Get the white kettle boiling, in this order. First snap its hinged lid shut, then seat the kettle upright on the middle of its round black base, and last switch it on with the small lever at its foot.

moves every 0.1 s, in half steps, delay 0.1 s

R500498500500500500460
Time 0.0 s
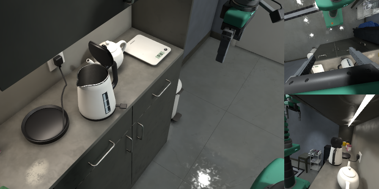C547 R561611395499600501443500418110e601552351

R492506504502502504460
R477516513507504512460
R461526524513508521460
R449534532517510527460
R438542537517512531460
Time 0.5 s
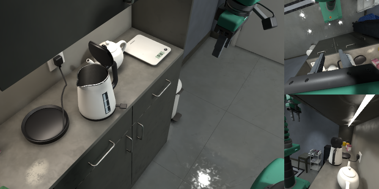C547 R555615398490599507440499420032e603553351

R436544539518512535470
R436544539518512537500
R436540539516510537500
R436540541514510539500
R434542541514510539500
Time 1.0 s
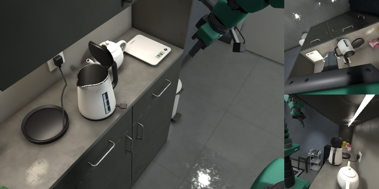C547 R540626407466592521434493425000e606558353

R434540539512510539500
R434542539512510539500
R434542543510508540500
R434542539508508540500
R434540541508508540500
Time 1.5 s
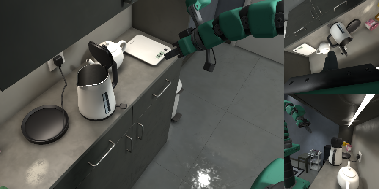C547 R521638419438571534433475429000e606568361

R434542539508506540500
R436542541506504542500
R434544541504504542500
R434540539504504542500
R436542541504502540500e496634590
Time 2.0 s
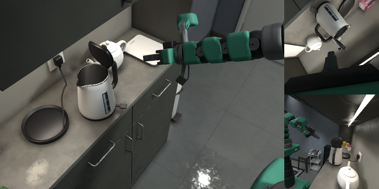C547 R503650429419544539442456431000e604588381

R446534536505502534500e493624570
R461526526503500526500e492596548
R475512519501502518500
R483510511499500512500
R490506506502500508500
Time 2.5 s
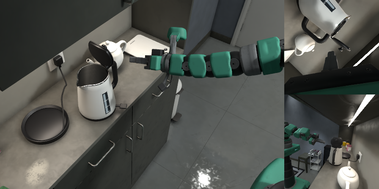C547 R492657437412523541454445431000e602614397

hold
hold
hold
hold
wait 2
R500494498
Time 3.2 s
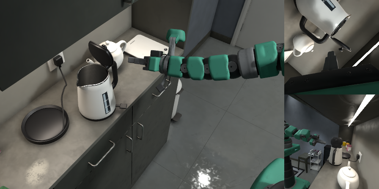C547 R491658437411521541455444430000e602619398

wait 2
R502498500
hold
R496498502e490492502
R475498513e466488507
R453498522
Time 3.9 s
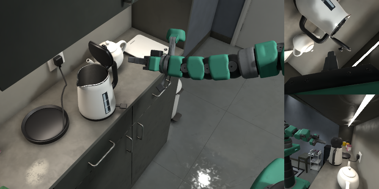C547 R491658438411521541455444430000e602618398

R435498525498502500500
R431494519e406470496
R433492487500502498500e403446480
R442494455498500494500e419444466
R453486438496500492500e430440453
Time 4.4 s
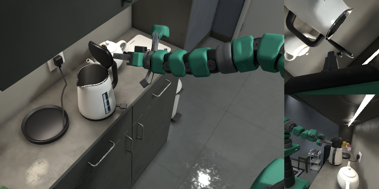C547 R475658441411522540455444431000e583613397

R459490436495500486500e432438443
R459502438493500484500
R459514438493500486500
R460530448495500488500
R468538461496500492500
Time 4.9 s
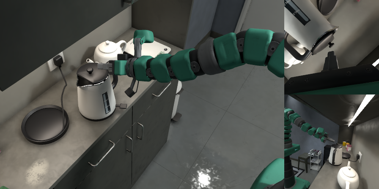C547 R463658425414534539449446434000e565600384

R479538477
R488532489
R496526496
R498528496
R498524498
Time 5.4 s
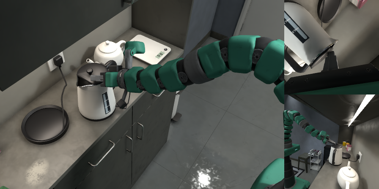C547 R458666419415536539447446434000e556602380

R498520498498500496500
hold
hold
R506498492
R521476487496500496500
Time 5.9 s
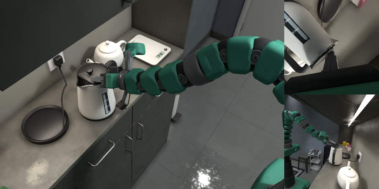C547 R458666419415535540447446434000e556603380

R553466476500504500500
R583470478502508506500
R588498508504510508500
R578528545504510506540
R559544573502508504540
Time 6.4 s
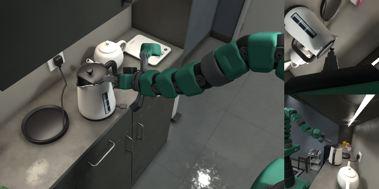C547 R473662417416532544445446436000e567597375

R548548586502506504540
R540554590502504504540
R532558585502504504528
R519558575502504502500
R505562564
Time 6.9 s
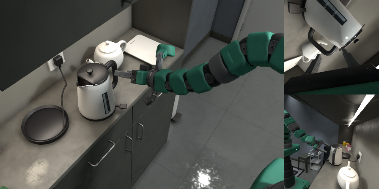C547 R484675438417528549444445438068e577611394

R496550548
R495536530e477534523
R494516510
hold
hold
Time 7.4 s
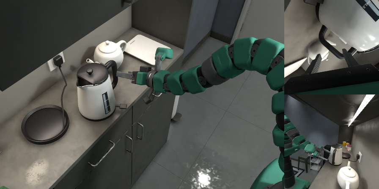C547 R484687449418528550444445438068e574622403

R500496500
hold
hold
R481504511500502502500
R463510524
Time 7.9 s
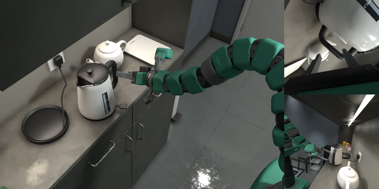C547 R484687449418528550444445438068e574622403

R451516532
R453514530
R457510526502502500500
R465512518
R479504511
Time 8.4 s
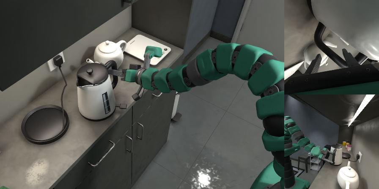C547 R473691457418527550444444439068e562628404

hold
hold
R502496498500500500468
hold
hold
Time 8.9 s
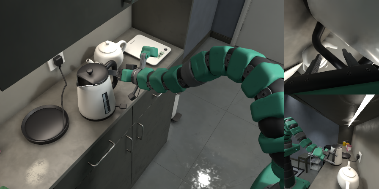C547 R470692458418527551443445439068e559630404

hold
hold
hold
R500496498496500504491
hold
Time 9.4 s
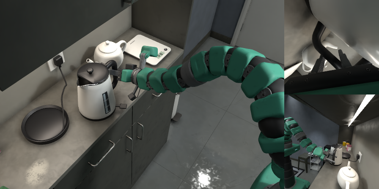C547 R470692458419527551443447438043e559630404

hold
R502474498
R502450498
R502424498
R504414494489500512500
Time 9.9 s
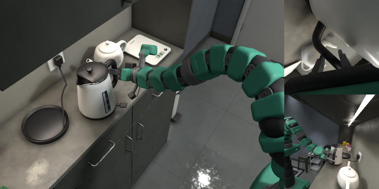C547 R470689459419528552442449437043e559627403

R504428496490500510500
R502442496
R502464496
hold
hold
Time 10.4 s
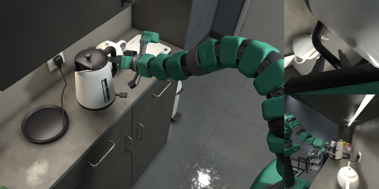C547 R470675458419527552443447438043e563617401

hold
hold
R502490494490500508500
R494490490490502508500
R479488479490504508500
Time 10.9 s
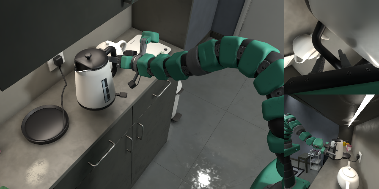C547 R470675459419527551443447438043e563617401

R458486464492506508500
R440484453494508506500
R430482447496510506500
R426480447496510506500
R424478445494510508500
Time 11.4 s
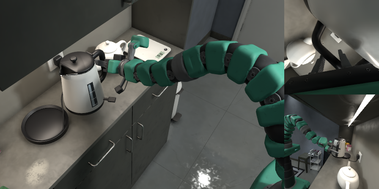C547 R458674451422528556439447441043e548616391

R424478445494510508500
R426480447496510508500
R428486451496508506500
R434492453496508506500
R442492455496508508500
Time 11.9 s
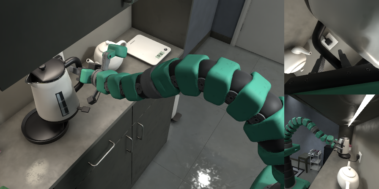C547 R438673438428528563433448447043e526616373

R454492462496506508500
R467498475
R481494485496502508500
R492486492
hold
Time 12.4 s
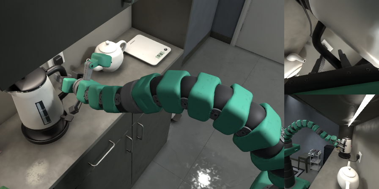C547 R427675430431527567430450449042e516621363

hold
R502488498494500510500
hold
hold
hold
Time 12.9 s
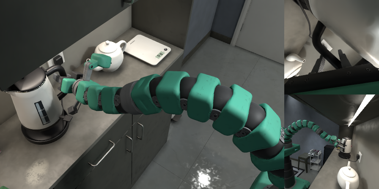C547 R427674430431526567431449449042e516622363

hold
hold
R502486496
R502484496
hold
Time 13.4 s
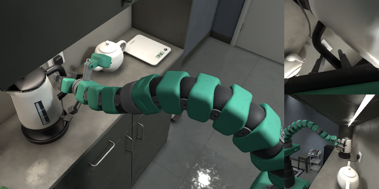C547 R427674430431526567431449449042e516621363

hold
hold
R502506496
R502524498494500510500
R500534498
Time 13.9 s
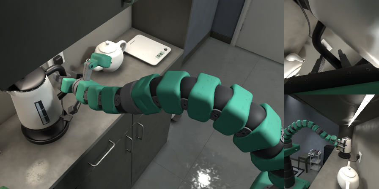C547 R427675430431526567431448449042e516622363

R502528498
R502520496
R502514496
R502510496
R502508496
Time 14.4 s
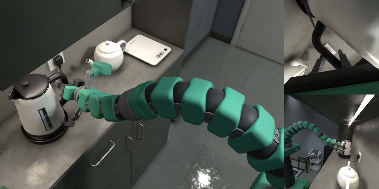C547 R426683430431526567431448449042e514628364

R502510498
R502508498
hold
R500504494494500504500
R500502494494500504504
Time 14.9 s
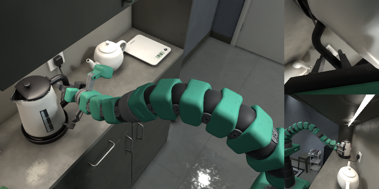C547 R427687430431525567432447450042e513631365

hold
hold
hold
hold
hold
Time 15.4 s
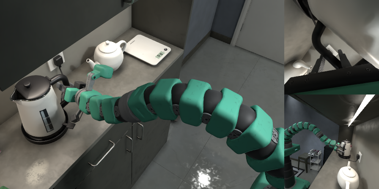C547 R427687430431526568432447450042e513630365

R502492498494500508500
hold
hold
hold
R504492498494500508500
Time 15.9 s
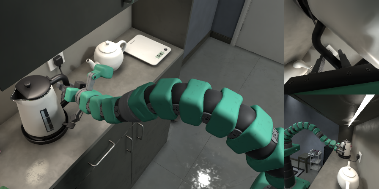C547 R427687431431525568432446451042e513630365

hold
hold
hold
hold
R500494498502500498526
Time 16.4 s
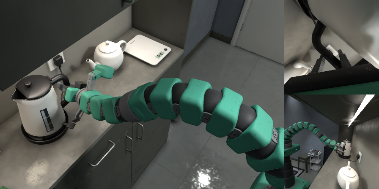C547 R427687431431525567432445451042e513630365

hold
hold
R502500500496500504500
R509500488500500500500
R523496469502498498500
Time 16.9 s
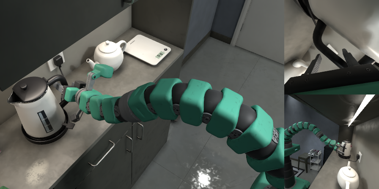C547 R427686431431525568431447450068e513630365

R538490452502498496500
R548490444500498494500
R541494440499494488500
R531508437499486478500
R517520439499482470460
